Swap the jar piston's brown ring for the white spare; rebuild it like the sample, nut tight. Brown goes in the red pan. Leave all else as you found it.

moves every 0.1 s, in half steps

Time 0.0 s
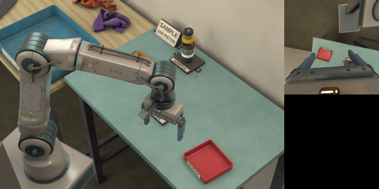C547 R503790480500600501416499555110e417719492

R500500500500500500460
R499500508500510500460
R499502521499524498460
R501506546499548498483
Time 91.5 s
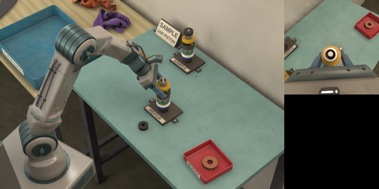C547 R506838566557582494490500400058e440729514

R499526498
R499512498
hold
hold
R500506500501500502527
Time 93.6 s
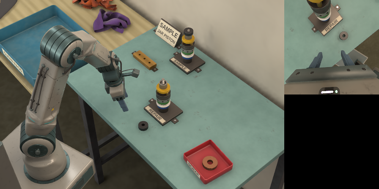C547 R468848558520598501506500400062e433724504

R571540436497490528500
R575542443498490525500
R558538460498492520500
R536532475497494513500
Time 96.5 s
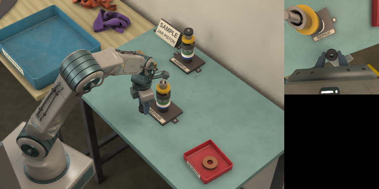C547 R485841547500600500537500407039e447730487

R525386526500464500500
R534392537500464500500
R544404547500466500500
R554426559500468500500
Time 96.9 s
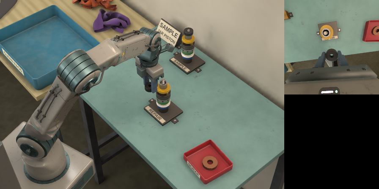C547 R492819554500600501558501419039e445729486

R561452564500468500500
R554486559500474500500
R543512545499480498500
R523522525499488498500
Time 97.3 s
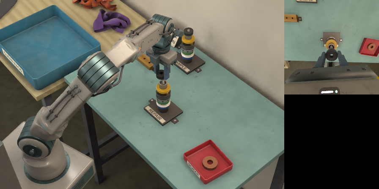C547 R503816566500600500574500432039e457737492

R509522511
R501516502502498499500
R499510498
hold
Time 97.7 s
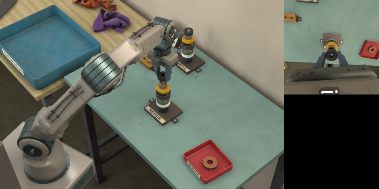C547 R504818567500600500575500434039e459739493

hold
R500500500
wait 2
R500504500
R501510502
R501516502
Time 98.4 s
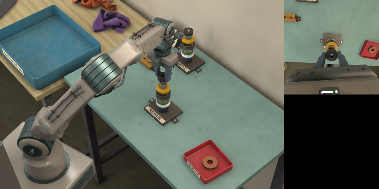C547 R504820567500600500575500434039e460739493

R501520502
R498520501
R499518498
hold
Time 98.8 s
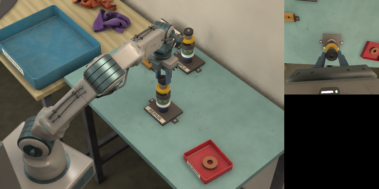C547 R504823567500600500575500434039e461740493

R499506498
hold
hold
R499506498500530500500
R499506498501564502500
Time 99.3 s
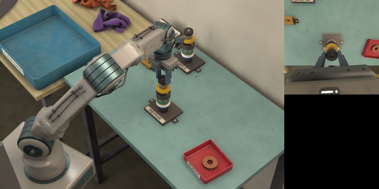C547 R504823567501600501566500425039e461740494

R499506498501594502500
R497506500501610502500
R497506500501620502500e476484525
R497506500501622502500
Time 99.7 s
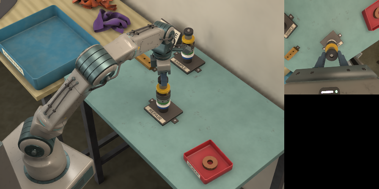C547 R504823567501600500496500400039e456736498

R496506501501622502500
R496506501501620502500
R497506503501620502500
R497506503503622500500
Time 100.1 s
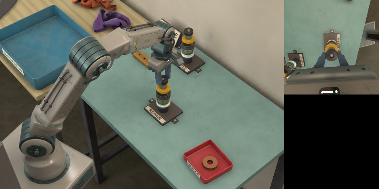C547 R504823566500600499424500436039e451733504

R497506503503622500500
R497506503503622500500
R498506504503622500500
R498506504503622500500e487496519
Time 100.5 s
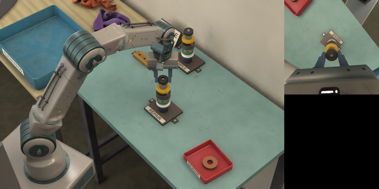C547 R504823566500600500400500504039e446731509

R498506504501622502500
R498506504501622502500
R498506504503622500500
R498506504503620500500
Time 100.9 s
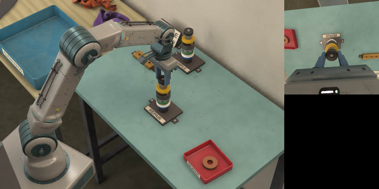C547 R504823566500600500444500583039e443730512

R498506504501620502500
R498506504501622502500
R500506503501622502500
R500506503503622500500
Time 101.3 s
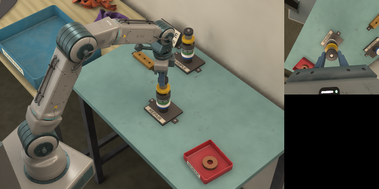C547 R504823567500600500514500599039e440730517

R500506503503622500500e493498514
R498506501503622500500
R498506501501622502500
R498506501500622500500
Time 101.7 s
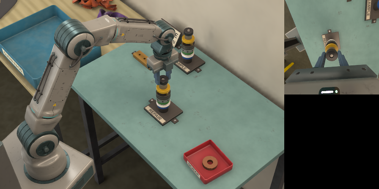C547 R504823567500600500588500547039e438729520

R498506501500622500500
R497506500500622500500
R497506500500622500500
R496506501500620500500
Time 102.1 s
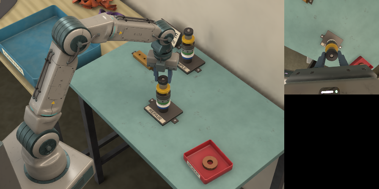C547 R504823567500600500594500466039e436730524

R496506501500606500500
R494506499500586500500e494502508
R494506499500550500500
R494506499501520502500
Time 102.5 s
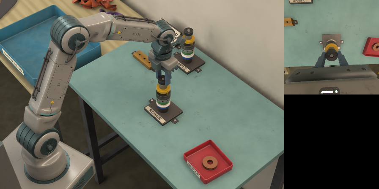C547 R505823567501600500567500426039e434730526

hold
hold
R493506501500500503515
hold
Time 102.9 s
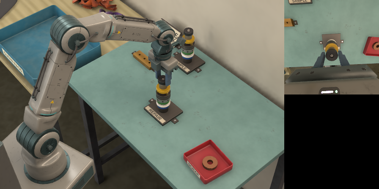C547 R504824567500600500566500425054e434730526

R496506501
hold
R500500500500496500500
R500498500500472500500
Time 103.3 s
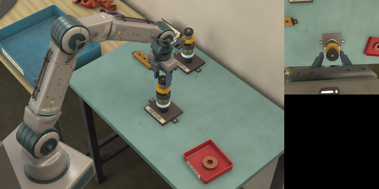C547 R504824567500600500568500427054e434730526

R500498500500440500500
R502500499500410500500
R500500500500392500500
R500500500500384500500
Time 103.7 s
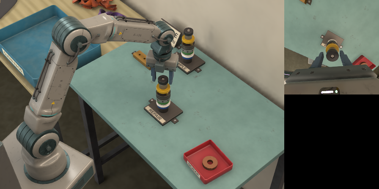C547 R504824567500600500596500472054e436730524

R500498500500382500500
R502500499500382500500
R500500500500382500500
R500500500500382500500
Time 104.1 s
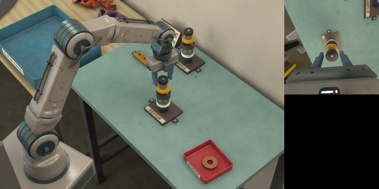C547 R504824567500600500580500560054e438730521

R500498500500382500500e515500477
R502498499500382500500
R502500499500382500500
R500500500500382500500
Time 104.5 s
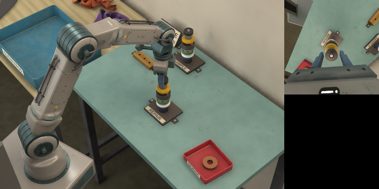C547 R504824567500600500511500599054e441730517

R500500500500382500500
R499500498499382498500
R500500500499382498500
R500498500500382500500e518504477
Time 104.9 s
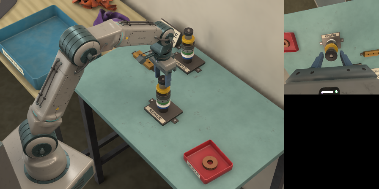C547 R504824567500600500434500575054e443730513

R500498500498382501500
R500500497500382500500
R500500500499382498500
R500500500499382498500
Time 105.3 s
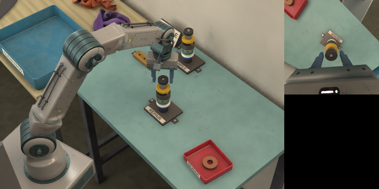C547 R504824567500600500400500503054e446731509

R500500500500382500500e521508475
R500500500500382500500
R502498499499382498500
R502500499499382498500
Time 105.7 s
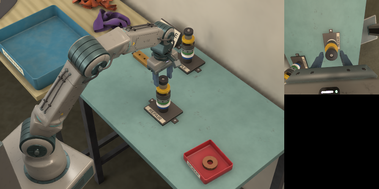C547 R504824567500600500430500429054e450733504

R500500500499382498500e525514474
R500500497498382501500
R500498500498386501500
R500498500500400500500
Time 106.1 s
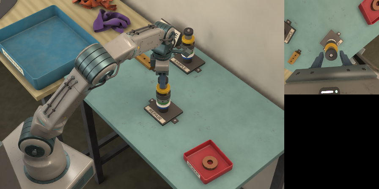C547 R504824567500600500503500400054e455736499

R500500500502418499500
R499500498500450500500
R500500500
hold
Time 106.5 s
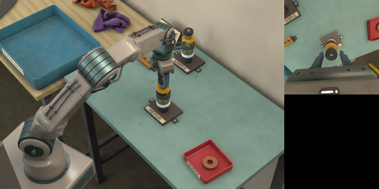C547 R504824567500600500532500405054e457737496

R500500500500502500460
R500500500500500500460
R502500499499500498462
hold
R502500499500506500500
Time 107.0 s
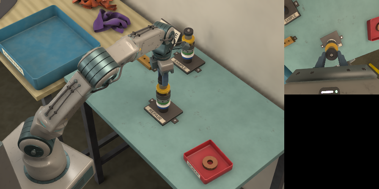C547 R504824567500600500532500405038e457737497

R502500499500530500500
R502500499500560500500
R500500500500590500500
R499500498500610500500
